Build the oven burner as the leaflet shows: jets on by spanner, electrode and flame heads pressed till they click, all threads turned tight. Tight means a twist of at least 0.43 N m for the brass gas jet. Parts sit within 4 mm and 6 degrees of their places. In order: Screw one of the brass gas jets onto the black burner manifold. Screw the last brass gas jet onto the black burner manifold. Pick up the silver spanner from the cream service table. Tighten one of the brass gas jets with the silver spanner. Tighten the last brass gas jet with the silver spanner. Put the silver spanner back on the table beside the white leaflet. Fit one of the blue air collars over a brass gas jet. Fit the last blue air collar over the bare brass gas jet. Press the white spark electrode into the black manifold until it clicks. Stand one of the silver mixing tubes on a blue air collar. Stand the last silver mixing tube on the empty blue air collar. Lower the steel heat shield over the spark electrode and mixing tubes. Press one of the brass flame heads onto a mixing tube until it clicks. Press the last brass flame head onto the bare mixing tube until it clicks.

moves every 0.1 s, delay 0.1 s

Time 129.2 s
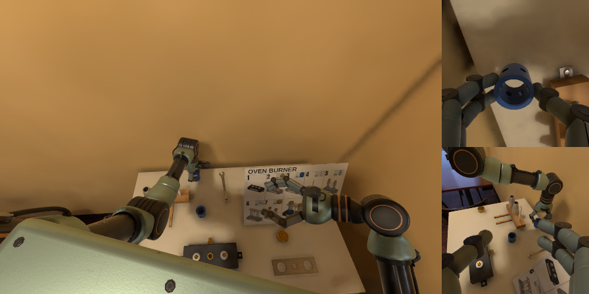C553 R534620298416546530528489595056t500463646i512536646m488535647e588624207 L468698360499600501480501402037t500527645i512472646m488473647e452623283 E512553

L493461481
L491475477
L491490478
L493499485
L497499495500500501500
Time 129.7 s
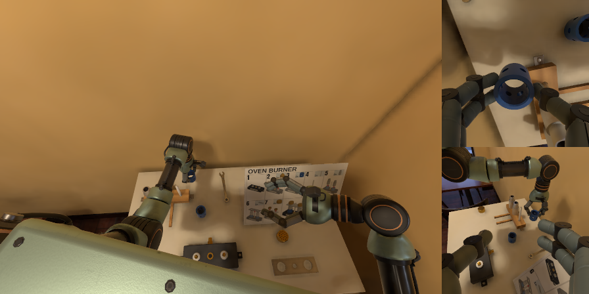C553 R534620298416546530528489595056t500463646i512536646m488535647e588624207 L464687351499600501480501402037t500527645i512472646m488473647e448627273 E512553

L500499499
hold
B499500499
B493499492
B482496479
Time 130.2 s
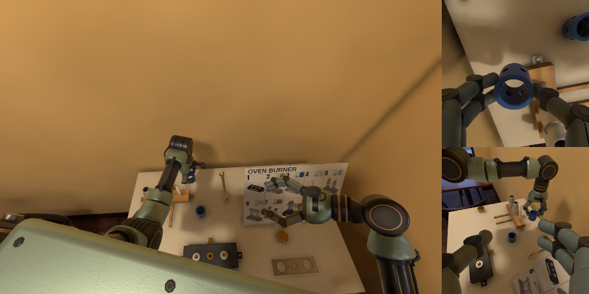C553 R534620298416546530528489595056t500463646i512536646m488535647e588624207 L464687350499600501479500402037t500527645i512472646m488473647e448627272 E512553

B469494464
B456492450
B446491439
B440490432
B436489427
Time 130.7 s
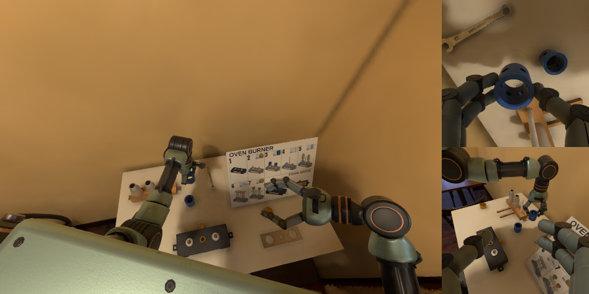C553 R534620297416546529527489596056t500463646i512536646m488535647e588623211 L464687349499600500480500402037t500527645i512472646m488473647e446628272 E512553

B435490426
B435490426
B442491433
B450491441
B460493453
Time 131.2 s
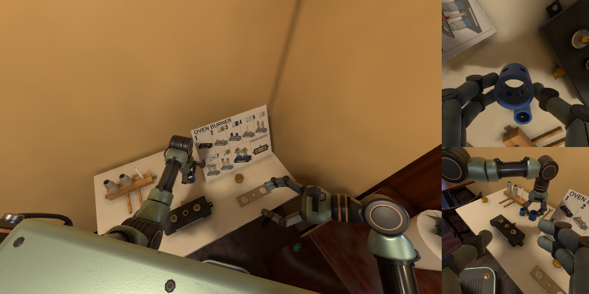C552 R534620298416545530528489595056t500463646i512536646m488535647e588624213 L464687351498600501480500402037t500527645i512472646m488473647e447627275 E512553

B472495467
B487498484
hold
hold
hold
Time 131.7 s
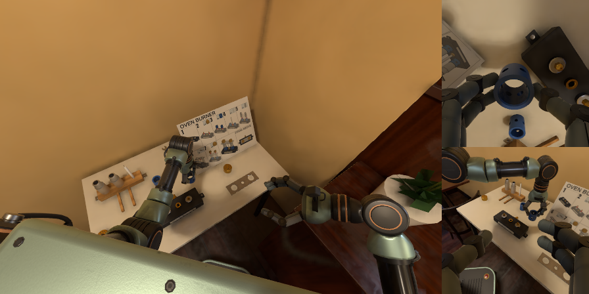C552 R534620299416545530528489595056t500463646i512536646m488535647e588624209 L464687351498600501479501402037t500527645i512472646m488473647e449627274 E512553

L500499499
hold
hold
hold
hold
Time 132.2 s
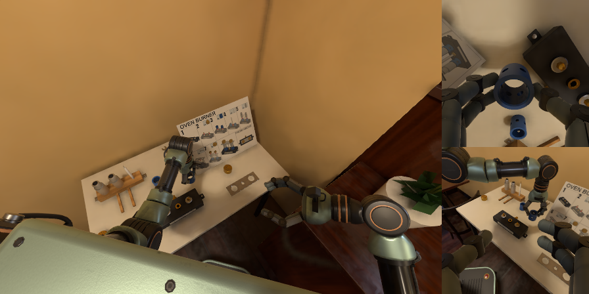C553 R534620298416545530528489595056t500463646i512536646m488535647e588624208 L464687351499600501480500402037t500527645i512472646m488473647e448628273 E512553

hold
hold
L494500486
L488502471
L482504458
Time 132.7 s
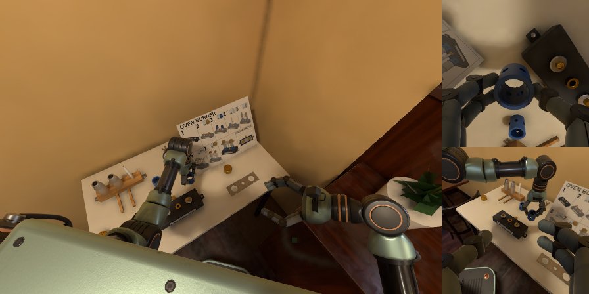C553 R534620298416546530528489595056t500463646i512536646m488535647e588624207 L462688345498600500479500402037t500527645i512472646m488473647e446629266 E512553

L480505456500500499500
L484508465
L489511477
L495508490
L499503496499499500500
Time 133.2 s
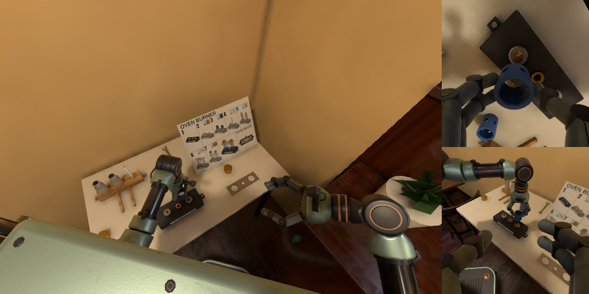C553 R535620298416546530528489595056t500463646i512536646m488535647e588624208 L456692331499600501480500402037t500527645i512472646m488473647e440631254 E512553

hold
L500499499500500500500
hold
L501499498
L510499496
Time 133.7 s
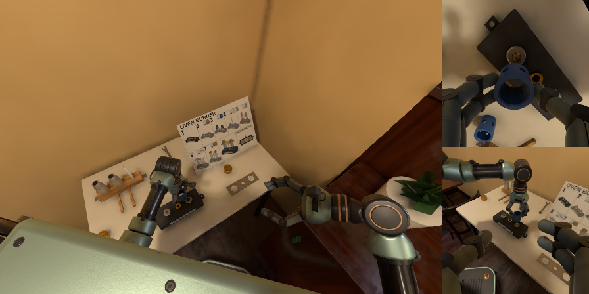C553 R534620298416546530528489595056t500463646i512536646m488535647e588624208 L455692331499600500480500402037t500527645i512472646m488473647e439630253 E512553

L520500494500501500500
L519504495
L512509496
L504510498501500500500
L500507499
